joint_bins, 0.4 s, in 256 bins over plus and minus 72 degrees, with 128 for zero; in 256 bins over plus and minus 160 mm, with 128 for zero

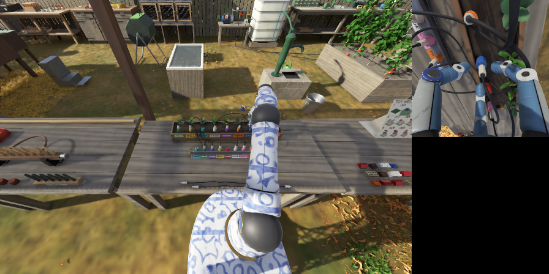R joints 9 62 -15 50 14 68 20, 666 -169 157, 1 -1 -100, 75 -66 1, 40, tips 0 -28 147, 25 14 147, -24 14 147. Torso joints 586. Base. Head 0 51. Camera 16 150 825, 63 0 -78, 0 -100 0

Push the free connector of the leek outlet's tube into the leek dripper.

129 129 128 125 128 129 128 46 128 133 128 123 125 128 132 125 128 128 128 128 128 128 128
